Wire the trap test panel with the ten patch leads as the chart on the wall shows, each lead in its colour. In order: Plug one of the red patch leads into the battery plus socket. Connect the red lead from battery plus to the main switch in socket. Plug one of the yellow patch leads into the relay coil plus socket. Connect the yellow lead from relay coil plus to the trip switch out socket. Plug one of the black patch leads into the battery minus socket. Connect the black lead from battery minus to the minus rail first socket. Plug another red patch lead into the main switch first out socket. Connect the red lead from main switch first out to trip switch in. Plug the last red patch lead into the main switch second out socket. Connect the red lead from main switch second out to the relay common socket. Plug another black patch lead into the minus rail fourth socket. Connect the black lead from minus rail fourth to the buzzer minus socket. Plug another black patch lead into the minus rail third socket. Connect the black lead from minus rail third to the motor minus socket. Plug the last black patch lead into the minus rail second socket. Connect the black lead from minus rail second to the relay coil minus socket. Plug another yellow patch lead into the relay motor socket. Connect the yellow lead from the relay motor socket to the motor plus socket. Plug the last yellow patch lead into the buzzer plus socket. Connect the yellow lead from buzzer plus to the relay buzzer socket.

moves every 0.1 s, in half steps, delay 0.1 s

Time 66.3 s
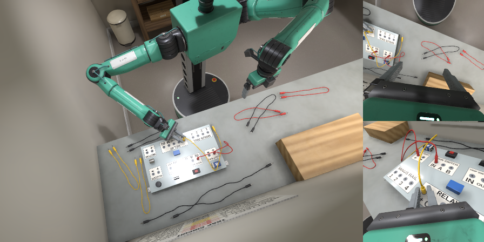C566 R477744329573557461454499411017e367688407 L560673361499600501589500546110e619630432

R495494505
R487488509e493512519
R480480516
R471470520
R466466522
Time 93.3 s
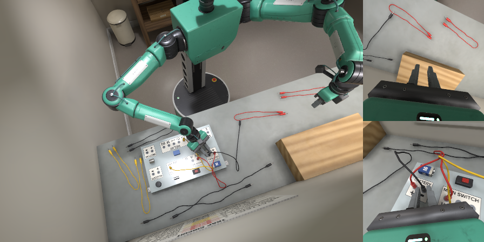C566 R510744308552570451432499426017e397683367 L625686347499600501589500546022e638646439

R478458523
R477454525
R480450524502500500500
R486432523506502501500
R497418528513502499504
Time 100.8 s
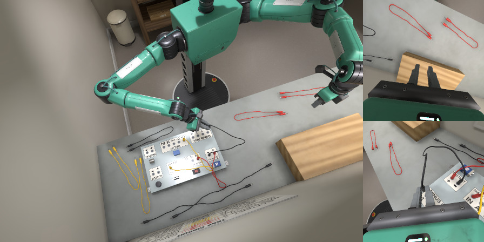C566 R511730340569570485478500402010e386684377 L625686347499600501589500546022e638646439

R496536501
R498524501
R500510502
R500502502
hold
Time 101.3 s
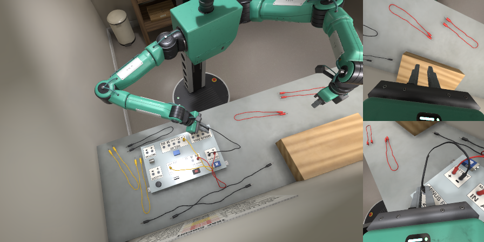C566 R510737340569571485478500402010e385686378 L625686347499600501589500546022e638646439

hold
hold
hold
hold
hold
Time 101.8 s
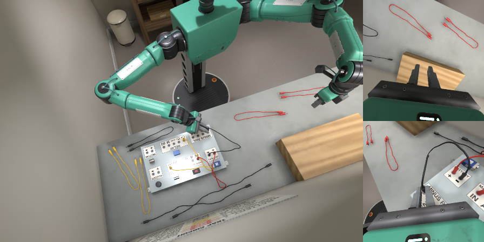C566 R510737340569571485478500402010e385686378 L625686347499600501589500546022e638646439

hold
R503498503
hold
hold
hold
R501504504498500500500
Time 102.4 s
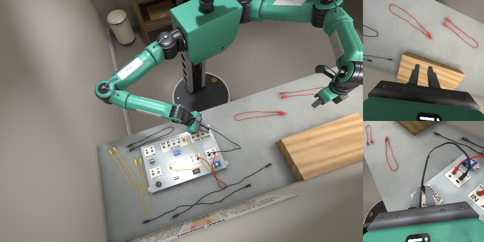C566 R511737340569571485478500402010e385686378 L625686347499600501589500546022e638646439

R502512507496500501500
R502518507
R501518504
R501518502
R501518502
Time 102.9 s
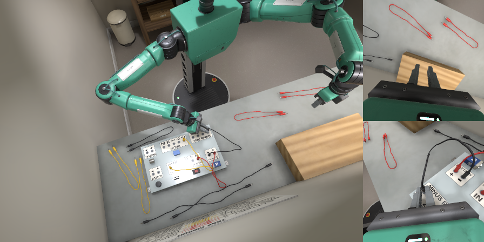C566 R511741341569570484478498402010e386687377 L625686347499600501589500546022e638646439

R501522502e506496491
R501520502e508498492
R501516502
R501518502
R501518502
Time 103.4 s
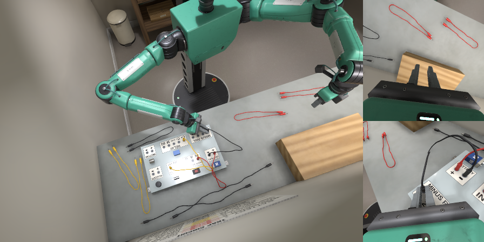C566 R510744341570570483478498402010e386686377 L625686347499600501589500546022e638646439

hold
hold
R501502502
R501496502
hold
R501494502
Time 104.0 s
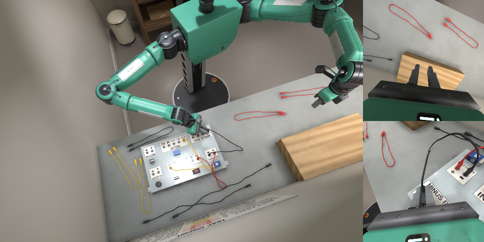C566 R511745341569570484478499402010e386687377 L625686347499600501589500546022e638646439

hold
hold
R501498502
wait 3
R501498502500500500510
R501498502500500500507
hold
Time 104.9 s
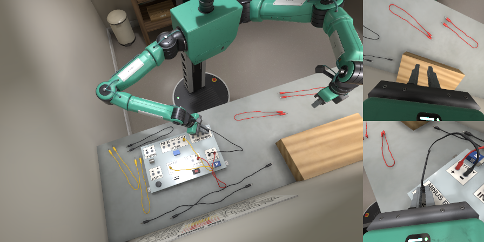C566 R511745341569571484478499402012e386687377 L625686347499600501589500546022e638646439

hold
R499498504
R493490504
R486480507
R477468511
R470458511
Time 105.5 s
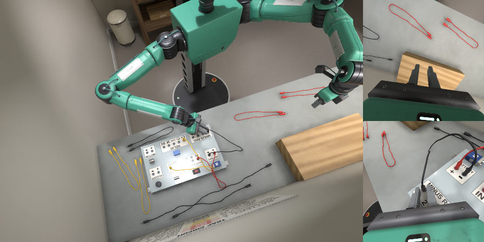C566 R509743341569571484478499402017e385686378 L625686347499600501589500546022e638646439

R469452511
R473448510
R485432513493494502500
R503414515486486505500
R539422518469466507500
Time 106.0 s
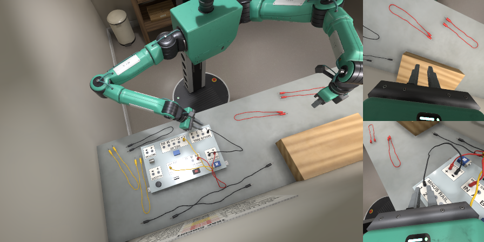C566 R502730343569571483480497402017e378684386 L625686347499600501589500546022e638646439

R577448521450446510500
R601472525441436512500e574488417
R611486527439434514500e588486410
R612492530437436513500e600488413
R616496532437434511500e609490417
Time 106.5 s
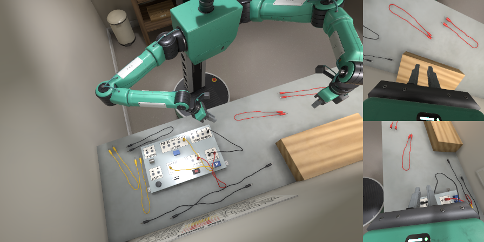C566 R522717348569571485526457414017e392681371 L625686347499600501589500546022e638646439

R616498530439434512500e615484425
R617498528439434512500e621484433
R616498530438436510500e625482444
R616498530438436510500e622476454
R616498530437434511500e626470463
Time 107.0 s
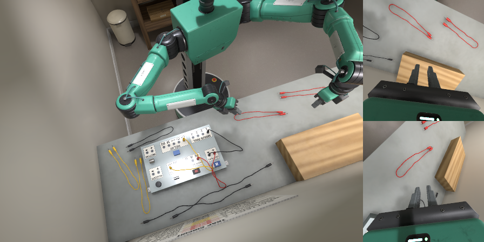C566 R553717355569571487568430479017e423677352 L625686347499600501589500546022e638646439

R616498530437434511500e628470474
R616496530438434510500e626468483
R617498529438434510500
R613498528440436508500
R610502529440436508500
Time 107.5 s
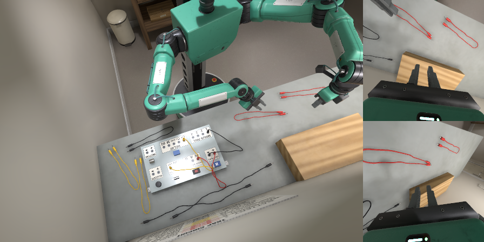C566 R584717363569571489562449559017e457668346 L625686347499600501589500546022e638646439

R603510525440436508500e613474517
R595524523440438508500e606480522
R584542520455454506500e594502521
R570562517473470502500
R551574510485486501500
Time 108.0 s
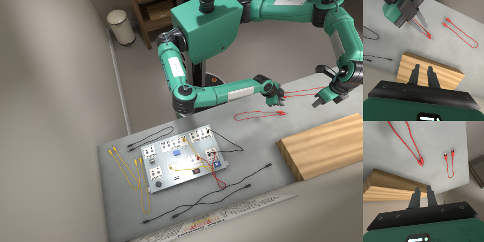C566 R611723369569572491519494598017e486662350 L625686347499600501589500546022e638646439

R530576505
R516562504
R506546501
R501524502
hold
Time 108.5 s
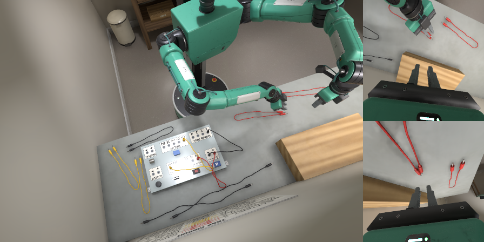C566 R620740371569571491513501599017e497673352 L625686347499600501589500546022e638646439

hold
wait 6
R496500499
hold
R496498501
hold
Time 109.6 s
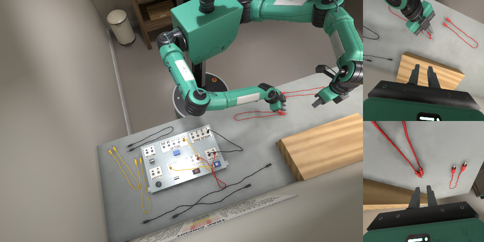C566 R620742371570571491513500599017e497674352 L625686347499600501589500546022e638646439

hold
R487518503500498498500
R474536506
R472546505500498498500
R478542505
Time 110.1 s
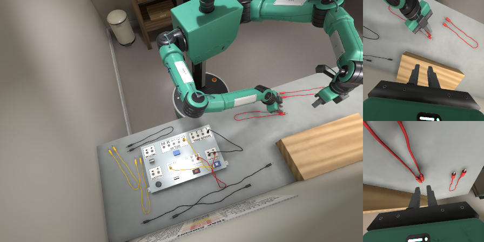C566 R617746372570571492512500599017e494677351 L625686347499600501589500546022e638646439

R487536503
R493526502
R498518501
R500512502500500500533
hold
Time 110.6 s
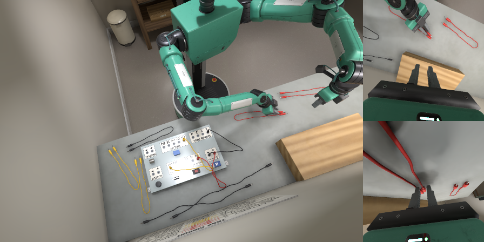C566 R615755372571570492511500599017e492684350 L625686347499600501589500546022e638646439

hold
hold
hold
hold
hold
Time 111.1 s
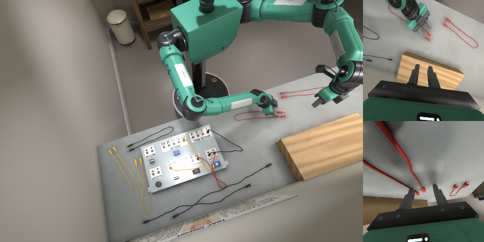C566 R615755372571570492511500599050e493684350 L625686347499600501589500546022e638646439

R498494500
R498484500502500500472
R507478498
R517478498
R523484499
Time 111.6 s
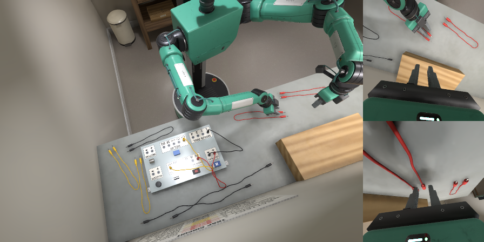C566 R616752371570571493511499599022e493682350 L625686347499600501589500546022e638646439

R520490501
R511496498
hold
hold
hold
hold
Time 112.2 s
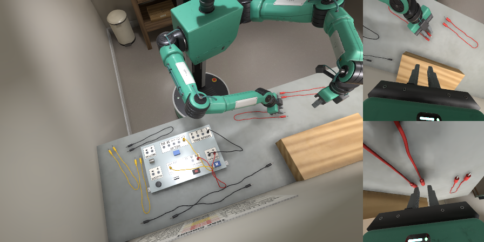C566 R620750371570571493511499599022e496681352 L625686347499600501589500546022e638646439

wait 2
R500510502498500500496
R499522504
R497524503
R498516501
R498508501
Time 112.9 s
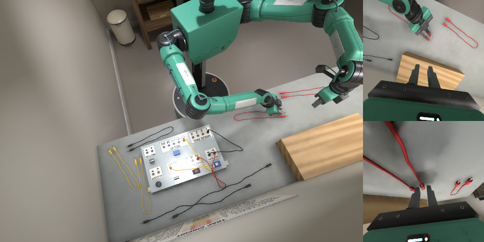C566 R620754371570570492511500599018e497684352 L625686347499600501589500546022e638646439

hold
hold
R498500501500500500482
hold
hold
